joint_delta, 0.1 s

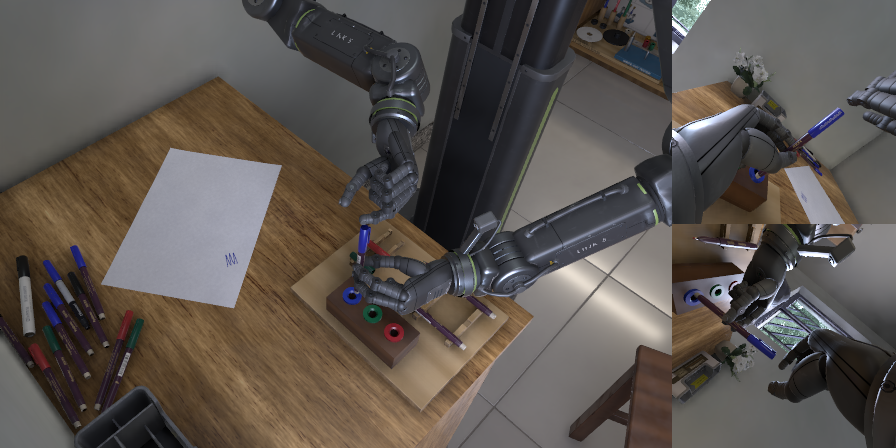R joints 32 13 -82 108 -35 -54 -20, 447 129 219, 99 -4 -16, 2 99 -12, 11, tips 13 23 105, 13 55 105, 5 37 62, -8 33 56, -18 33 50. L joints -4 39 -37 89 29 27 91, 451 151 116, 37 -93 0, -93 -37 -1, 5, tips 13 -31 104, 21 -48 105, 5 -48 105, -9 -36 47, -18 -35 42. Torso joints 799. Base. Camera 788 415 763, -44 -42 -79, -71 71 2

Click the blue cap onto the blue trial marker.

R500500500500500500500501t500499500i500500500m500499499r500500500l500500500 L500500500499500500500495t502484494i498508497m500508496r500500500l500500500 B500500500
